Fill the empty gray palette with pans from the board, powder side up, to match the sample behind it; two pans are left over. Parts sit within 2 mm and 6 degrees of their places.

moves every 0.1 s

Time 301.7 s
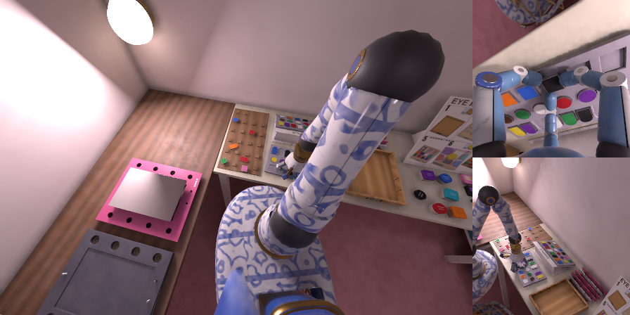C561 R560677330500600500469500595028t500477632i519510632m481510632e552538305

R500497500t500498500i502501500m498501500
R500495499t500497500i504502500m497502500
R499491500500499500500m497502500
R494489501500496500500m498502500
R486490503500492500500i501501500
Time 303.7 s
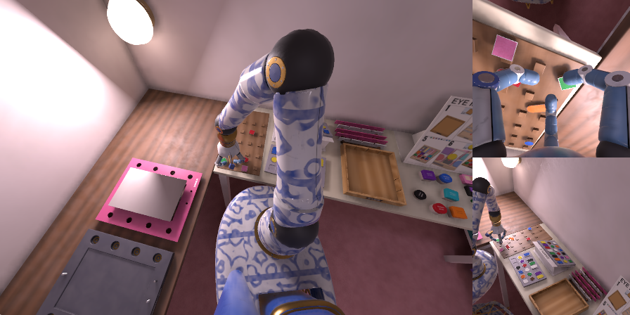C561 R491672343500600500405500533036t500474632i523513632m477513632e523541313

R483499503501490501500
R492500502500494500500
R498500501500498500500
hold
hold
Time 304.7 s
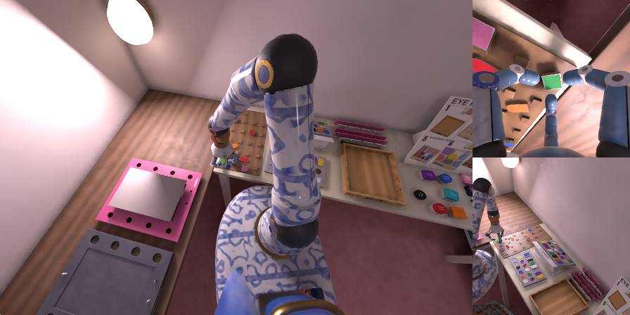C561 R486676344500600500403500524036t500474632i523513632m477513632e520544316

hold
hold
R500500500
hold
Rt500503500i498499500m502499500
Rt500505500i496498500m504498500
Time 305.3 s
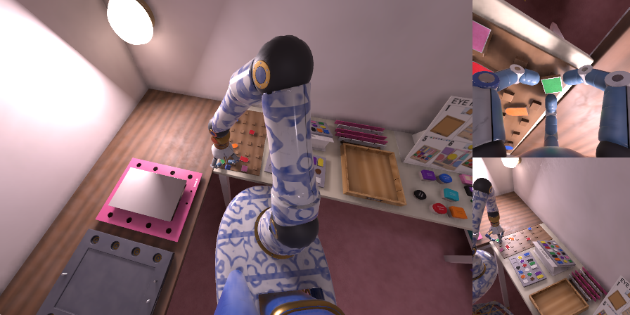C561 R486677344500600500403500524036t500474632i523513632m477513632e519545317

Rt500505500m504498500
Ri496498500m504498500
Rt500498500i501500500m504498500
Rt500499500i500499500m501500500
Rt500501499i497498498m503499498
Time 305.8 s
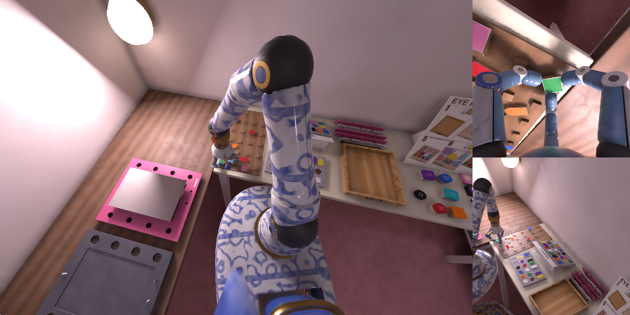C561 R486677344500600500403500524029t500477632i520511633m482510633e519545317

Rt500504498i493496496m505497496
Ri494497497m504497497
hold
hold
R500493500
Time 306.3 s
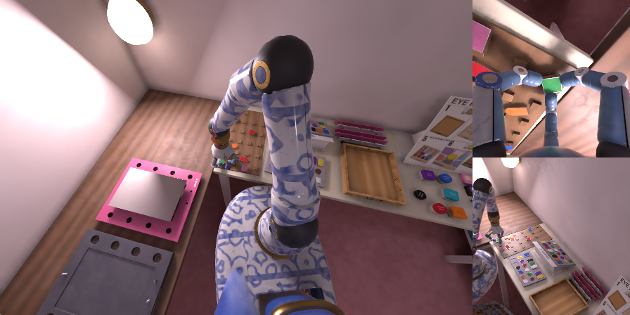C561 R486677344500600500403500524027t500478632i519511632m483510631e519545317

R501488500500501500500
R507489498500504500500
R513492498500508501500
R522496497500512500500
R530498495500515500500t500504498i497496498m504498499
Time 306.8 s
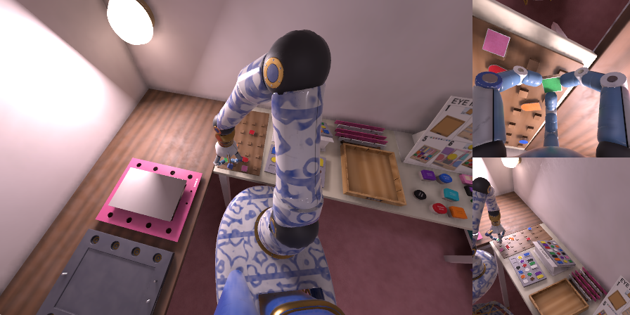C561 R491672344500600501406499535026t500478632i518511632m483510631e523541312

R538499494500516500500
R546499493499516500500
R553500492499516500500
R555500492500516499500i496495497
R554501492500515499500m504497497
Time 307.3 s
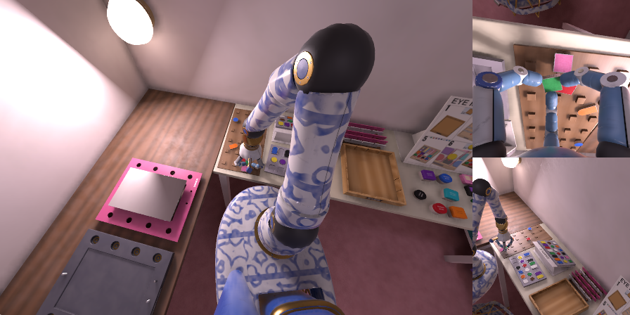C561 R517672340499600501421499561026t500478632i519511632m484510632e534537307

R552502492500516499500t500505498i495494497
R544503493500516499500t500506497i494494496m505496496
R536504494500515499500m505496497
R525504496499513500500
R517503498500510500500m504496497
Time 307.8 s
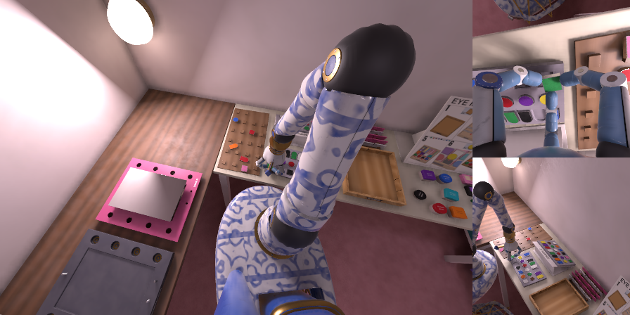C561 R539674336499600501441499581026t500477632i519511632m484510632e543536305

R509502499500506499500
hold
hold
hold
R500503501500502500500
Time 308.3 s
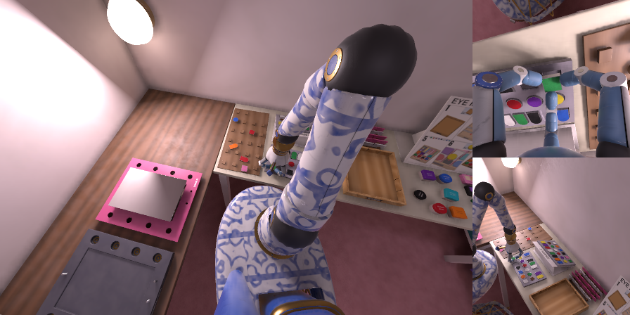C561 R541675336500600501446500584026t500477632i519511632m484510632e543536305

R500506501500505500500
R500507501500504500500
R500506501
hold
hold
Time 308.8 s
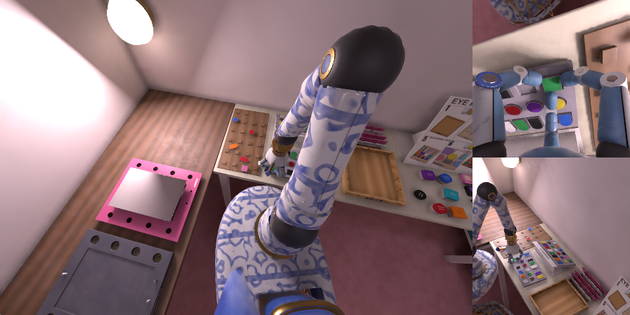C561 R541678337500600500450500587026t500477632i519511632m484510632e543538309

Rt500505498i496495497m503497498
R500499500t500502499i498498499m501499499
R500498500t500499500i501500500m499500500
R500497500t500498500i501501500m499501500
R500494500t500498500i502501500m498501500
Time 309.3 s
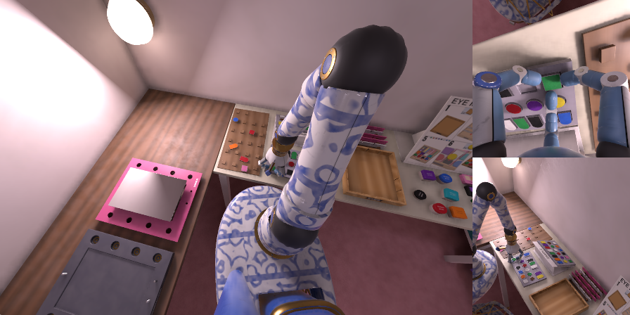C561 R541676337500600500450500587028t500476633i519511632m483510632e543538308

R498491499t500496500i504502500m495503500
R493490499500498500500t500498500i503502500m495503500
R486490499500495500500
R476494499500492500500
R466497498500491500500
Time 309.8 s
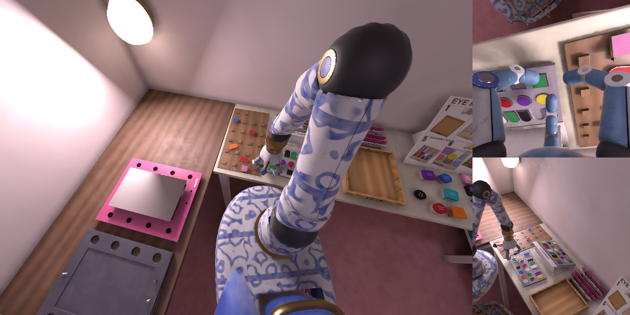C561 R533672336500600501443499582036t500474633i523513633m478513632e540535303

R458499497500491500500
R454499497500490501500
R458498497500490501500
R465497498500490501500
R473497499500492501500
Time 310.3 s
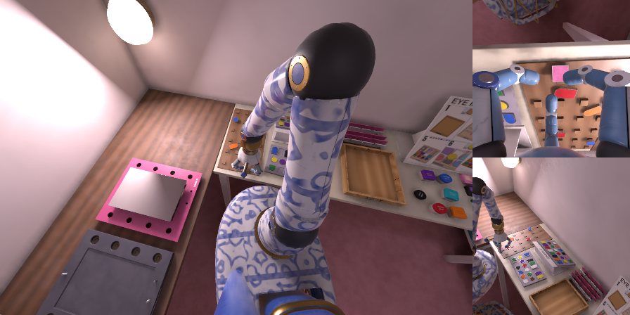C561 R511671335500600501429499570036t500474633i523513633m478513632e530535303

R483499499499494501500
R492500499
R497500500
hold
R500499500500499500500
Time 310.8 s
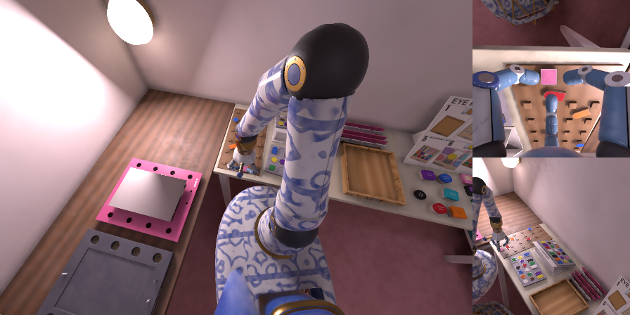C561 R508671334499600500426499567036t500474633i523513633m478513632e528535304

hold
R501500500
R502501500500502500500
R503502499500504500500
R503505499
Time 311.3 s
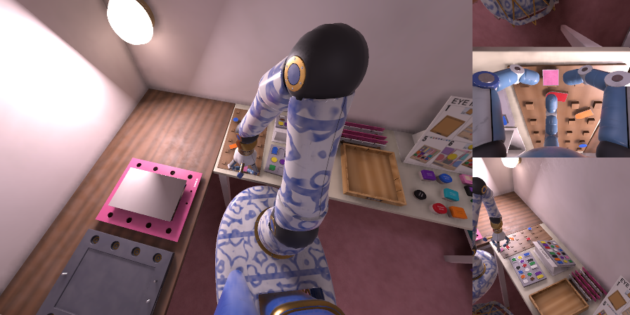C561 R509672334500600500428500569036t500474633i523513633m478513632e528535304

R501509500
R500509500
R500507500
R500504497
R499503495
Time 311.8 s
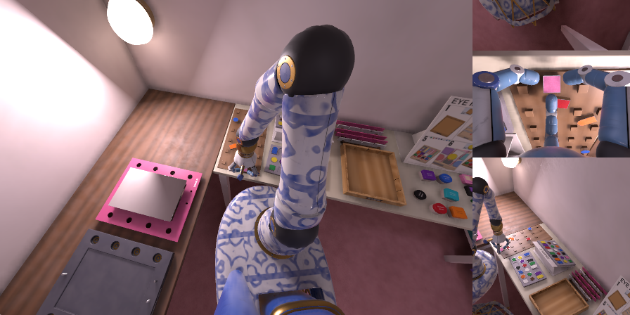C561 R509675333500600500428500569036t500474633i523513633m478513632e527537307

R498502494
R499503494
R499503495
R499501495
R499496497
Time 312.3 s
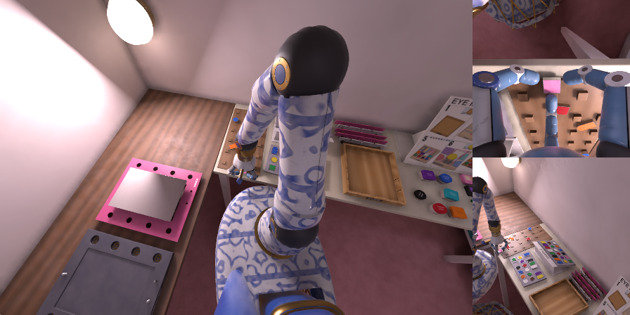C561 R508676330500600500428500569036t500474633i523513633m478513632e525537307

R500492499500502500500
R502491502500515500500
R503491504500528500500
R504494505500533500500
R504497505500532500500
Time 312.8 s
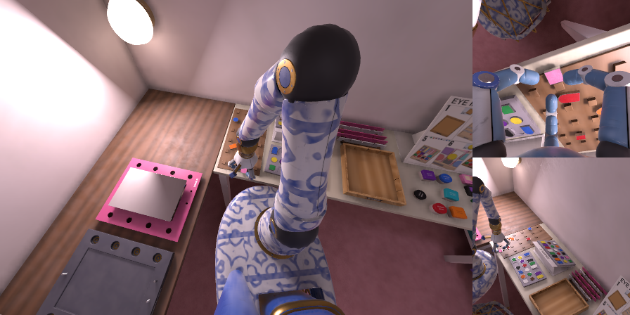C561 R509672332500600500461500592036t500474633i523513633m478513632e526535303

R503500503500520500500
R501500501500507500500
hold
hold
R500500500500498500500t500498500i502501500m498501500
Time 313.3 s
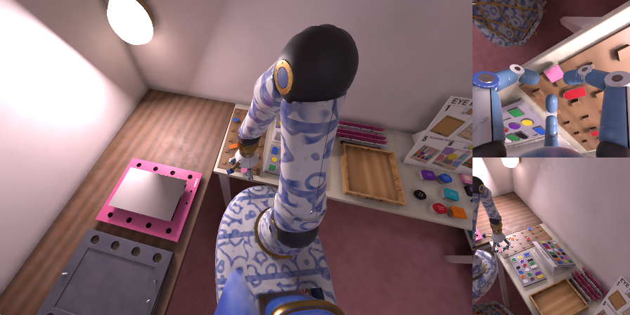C561 R510672333500600500472500596036t500474633i523513633m478513632e525535303

R500500501t500495500i504502500m495502500
R500500501500498500500i504502500
R500500501500498500500
hold
hold
hold
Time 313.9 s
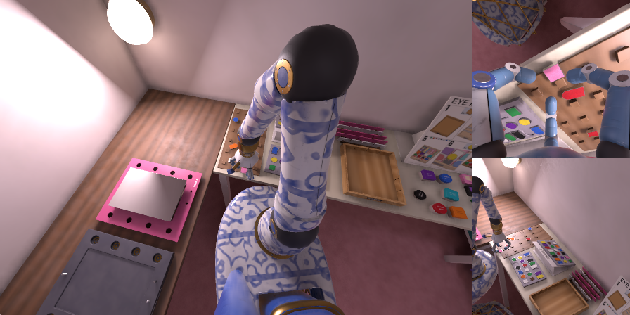C561 R510672333500600500470500595046t500469633i527515633m473515632e525535303

R501507500
R501514500
R500515500
R500511500
R500506500
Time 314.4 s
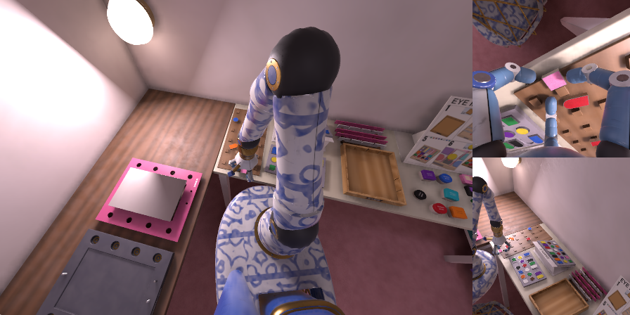C561 R510678333500600500470500595046t500469633i527515633m473515632e523539309

hold
hold
hold
Rt500504500i496498500m504498500
hold
Ri496498500m504498500
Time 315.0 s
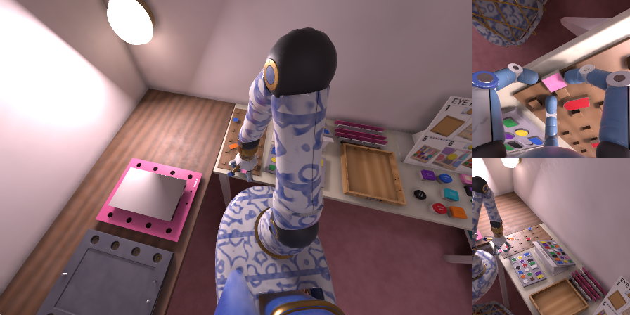C561 R510679333500600500470500595039t500472633i524514633m476514632e522539309

Rt500505500i496498500m504498500
Rt500505500i496498500m504498500
Ri496497500m504498500
Rt500503500i496497500m504498500
Rt500498500i500500499m504498500
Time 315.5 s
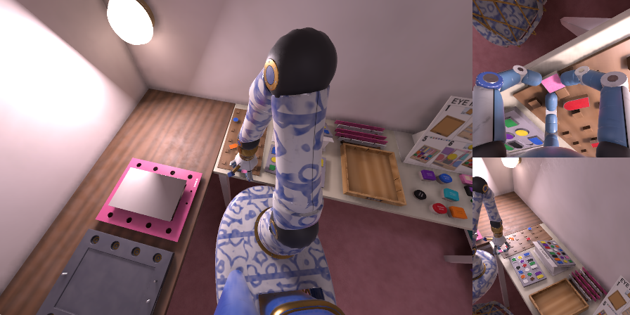C561 R510679333500600500470500595029t500477633i520511633m482511632e522539309

Rm504498501
Rt500500499i498499499m501499500
Rt500504499i494497498m503498498
hold
Rt500504499i495497498m503498498
Rm503498498
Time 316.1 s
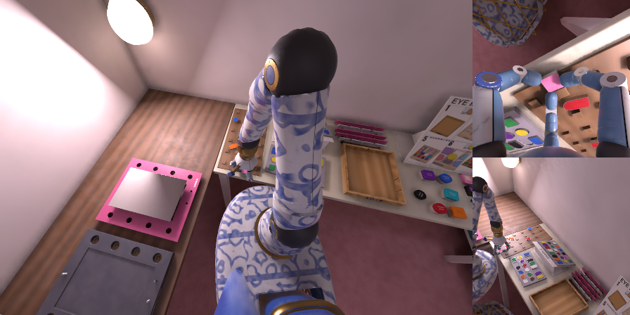C561 R510678333500600500470500595027t500477632i518511632m483510632e522539309

hold
Rt500503498
hold
R500497500
R500491500
R503487500
R506486500
R514489500500501500500
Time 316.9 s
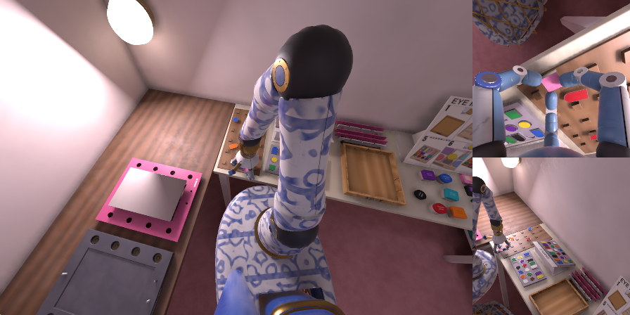C561 R511675333500600500470499595026t500477632i518510632m483510632e525536304

R524494500500502500500
R534497501
R542499501500502500500
R547500501i495497497m504498497
R549501500500502499500t500504498i494497497m505497497
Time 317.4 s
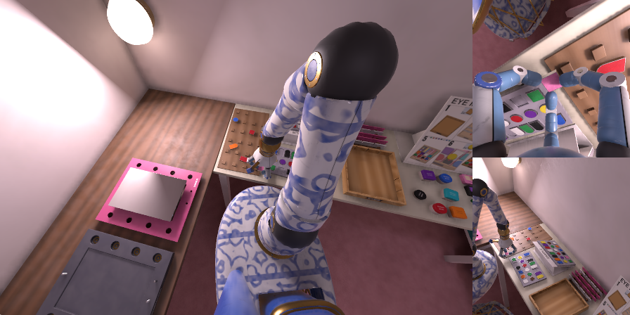C561 R530672334499600501473499596026t500477632i518510632m483510632e536534302

R546503500t500505498i494496496m506497496
R539505500500502499500i493496496
R530505500
R522504500500501499500m506496496
R513502501500501499500t500504498i494497497m505497497
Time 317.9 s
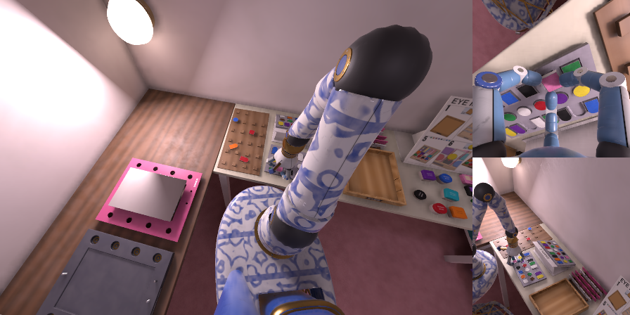C561 R549674334500600501475499597026t500477632i518511632m483510632e546536303

Rt500503498i495498497m504498497
R501500500
hold
Rm504498498
R500502500
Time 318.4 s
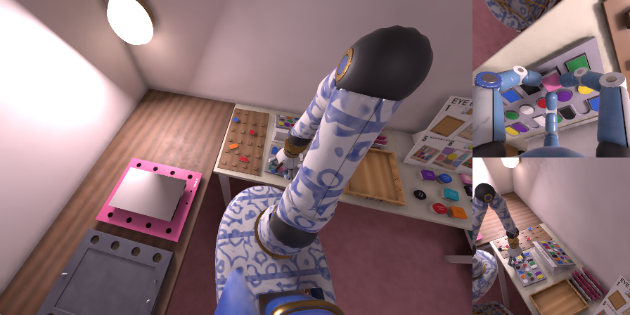C561 R551675334500600501476499597026t500477632i517511632m482510632e547536304

R500505500500501500500
R500506500
R500504500
R500502500
R500501500
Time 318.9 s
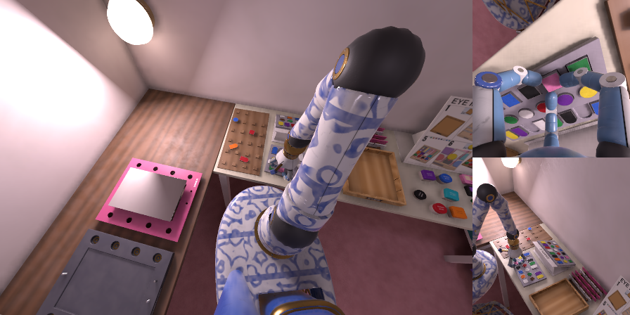C561 R551677334500600501477499597026t500477632i517511632m482510632e547537306

hold
hold
Rt500501499i498498499m502499499
R500499500t500501500i499500500m501500500
Rt500499500i501501500m499501500
Rt500498500i502501500m498501500
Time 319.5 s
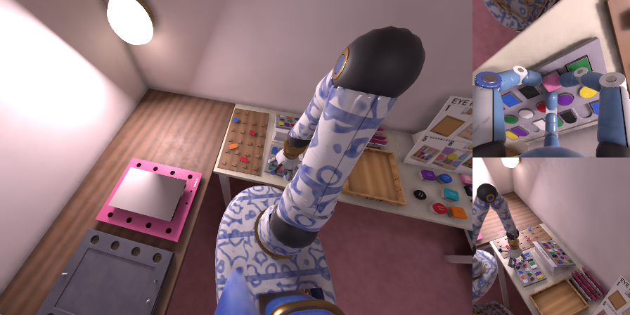C561 R551677334500600501477499597027t500477632i517511632m482510632e547537306

Rt500497500i502501500
Rt500499500i503501500m497501500
Rt500499500i503501500m497502500
R500498500t500494500i507503500m493504500
R500496500
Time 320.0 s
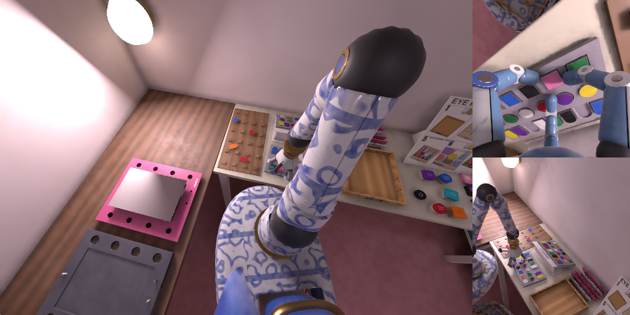C561 R551676334500600501477499597039t500472632i524514632m476514632e547537306

R500493499
R499491500500499500500
R493491503500493500500
R485492506500485500500
R476495509499477500500
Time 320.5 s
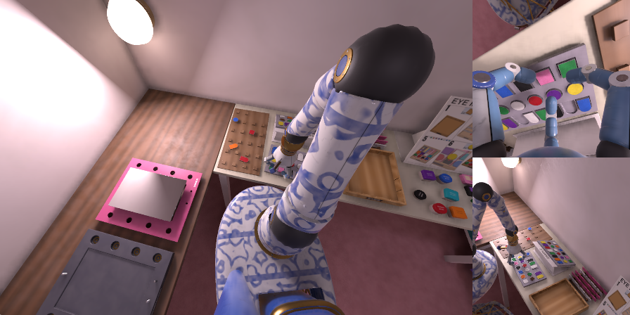C561 R546672335500600501462499592045t500469632i526515632m473515632e545535302

R468499512499472500500
R461500515500470500500
R458500516500470500500
R457500516500470501500
R457501515500470501500
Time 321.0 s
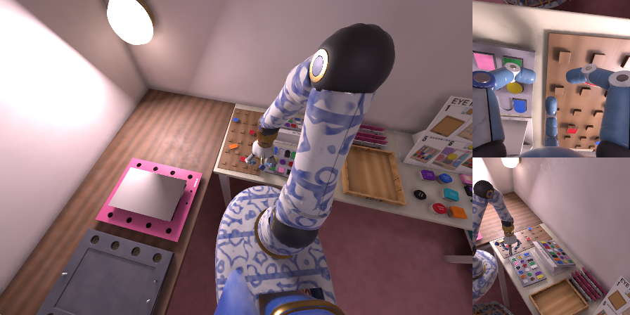C561 R524672343500600500418500557045t500469632i526515632m473515632e539537307

R461501514500470501500
R467501512500471500500
R476500509500475500500
R484500506500481501500e502504507
R492500503501489501500e504503505
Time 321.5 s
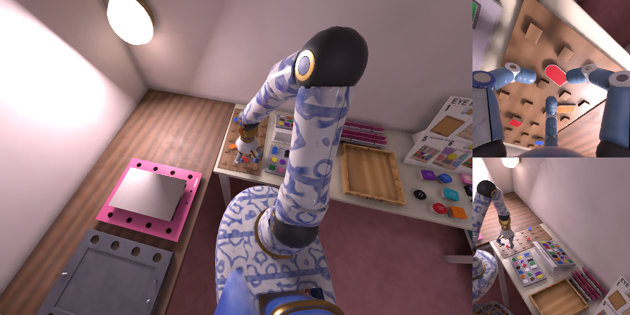C561 R510673349500600500401500515045t500469632i526515632m473515632e535540313

Re502501501
hold
R500500500
R500501500
R499507500
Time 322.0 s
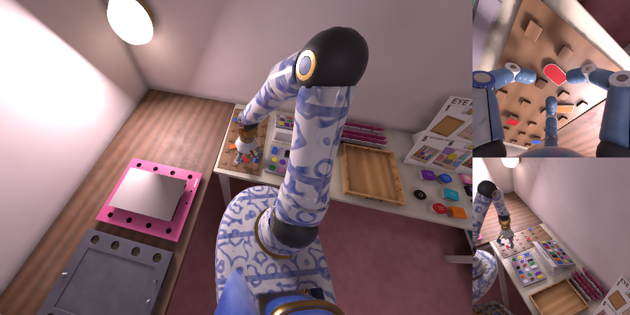C561 R510673349500600501401500514045t500469632i526515632m473515632e536541314

R498514500
R499515500
R500511500
R500505500
hold
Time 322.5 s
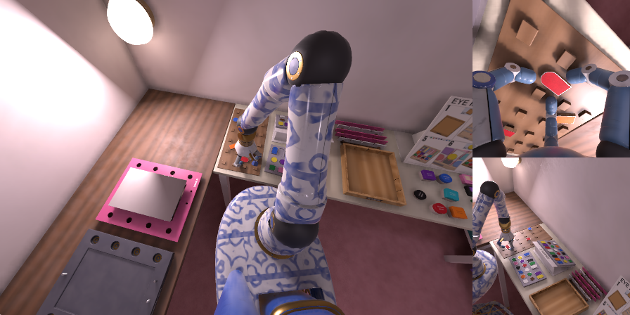C561 R510679349500600501401500514045t500469632i526515632m473515632e533544318

R500500500
hold
Rt500501500i498499500m502499500
Rt500504500i496498500m504498500
hold
Rt500504500i496498500m504498500
Rt500505500i496498500m504497500
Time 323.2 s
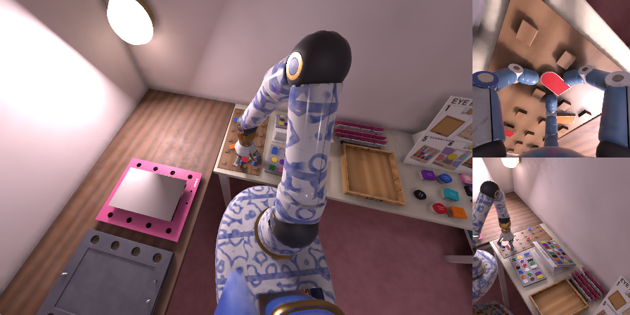C561 R510679349500600501401500514037t500473632i523513632m477513632e533544318

Ri496498500m504497500
Ri496498500m504498500
Rt500498500i500499500m504498500
Rt500499500i499499499m502499499
Rt500502499i496497497m504498497
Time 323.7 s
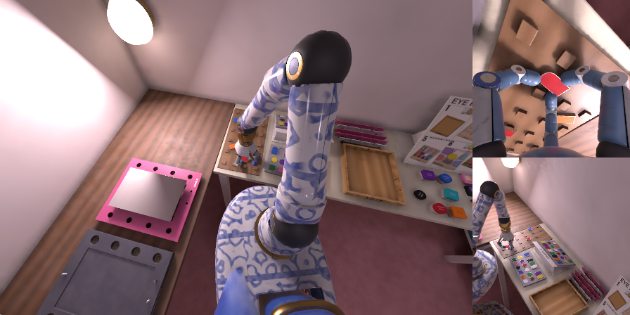C561 R510679349500600501401500514030t500475632i520511633m481510633e533544318

Rt500505498i492496496m506497496
Rm507497496
hold
hold
R500494500i492496496m506499497
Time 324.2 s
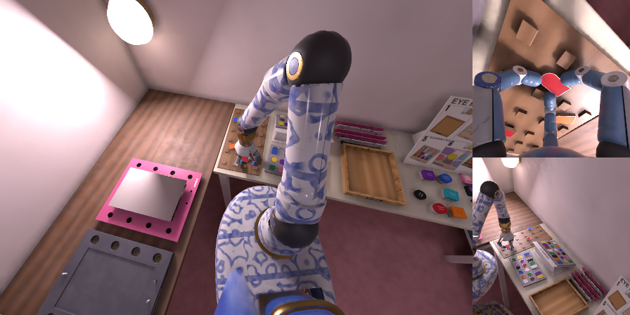C561 R510679349500600501401500514027t500477632i520511632m482508631e533544318

R500488500m506500497
R501486501
R503488504i492495495m506501497
R505493508
R507498511
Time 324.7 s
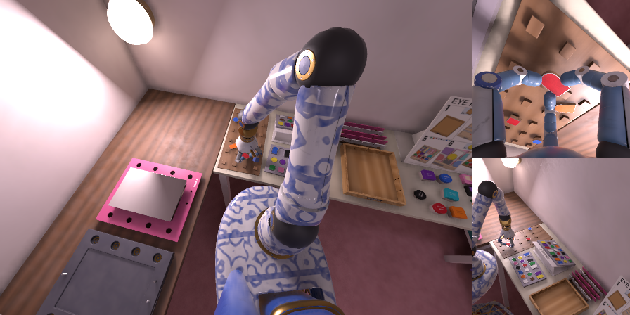C561 R511673351500600501401500514027t500477632i520511632m482508631e536541315

R507502512
R506504511
R504503507
hold
Rm507502498
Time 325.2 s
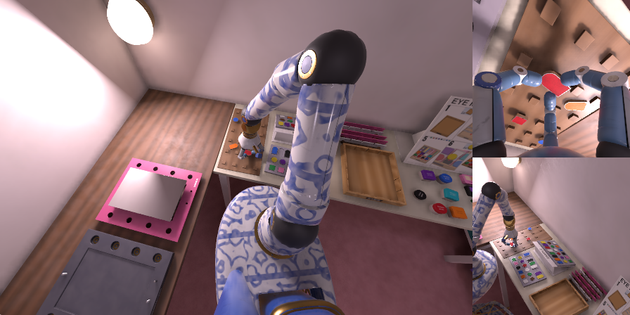C561 R513674355500600500401500514027t500477632i520511632m482508631e538543317

hold
R500500500
R500503500500501501500i492495495
R500507499500502501500
R500507500
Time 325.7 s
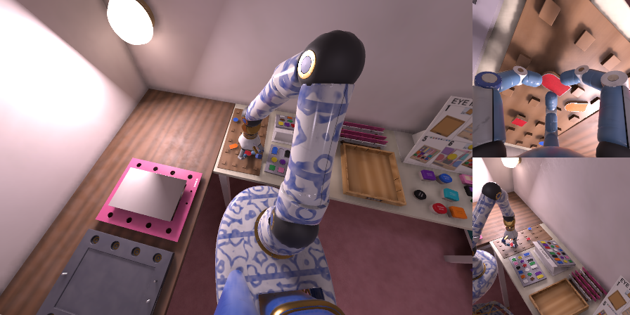C561 R513676355499600501401499516028t500478631i520510632m483510632e538544318

R500504500i491497495m507499496
hold
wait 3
Rt500501499i493498496m505499497
Rt500501500i497499499m502500499
Rt500499500i501500500m499500500
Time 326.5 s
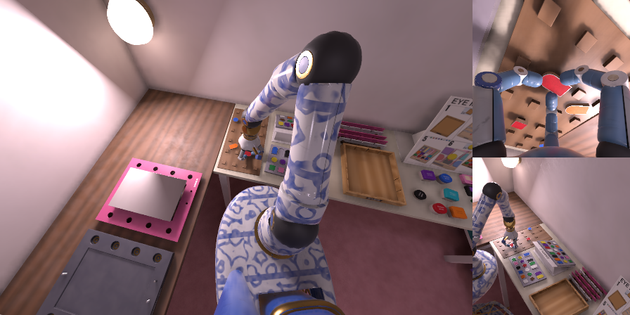C561 R513677355499600501401499516027t500478631i520510632m482511632e538544319

Rt500498500i501501500m499501500
Rt500497500i502501500m498501500
R500499500t500498500i502501500
Ri502502500m496502500
R500498500t500498501
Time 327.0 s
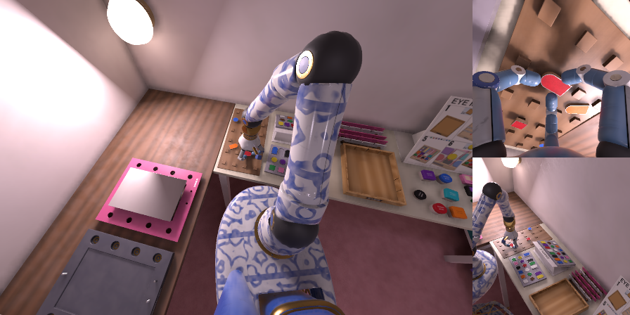C561 R513677355499600501401499516033t500475631i523511632m480512632e538544319

R500497500
R500496500i500501500
R500496500
R500496500
R500496500i500501500
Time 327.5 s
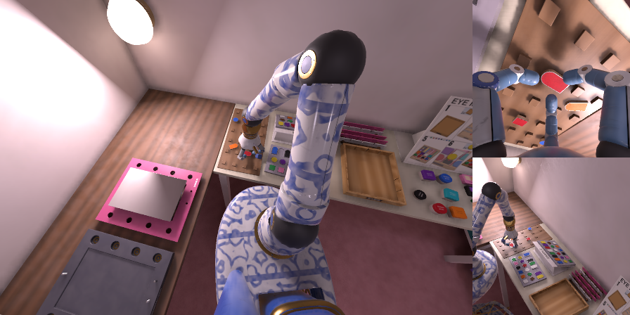C561 R513675355499600501401499516037t500473632i523513632m477513632e538543318

R500496500
R500496500500502500500
R500496500500514500500
R499497500500528500500
R498497500500541500500
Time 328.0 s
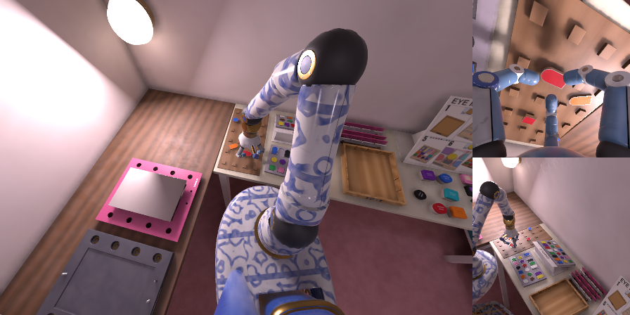C561 R513673355499600501407499536037t500473632i523513632m477513632e536542316

R497497500500550500500
R496498500500553501500
R496499501500553501500
R497499501500545500500
R497499500500535500500
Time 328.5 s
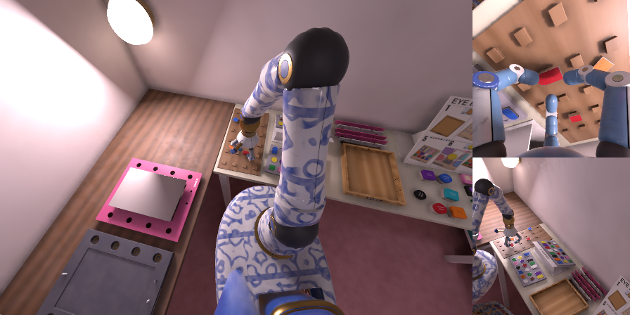C561 R512672355499600501474499597037t500473632i523513632m477513632e528541313

R498500500500520500500
R499500500
hold
hold
R501506500500496500500
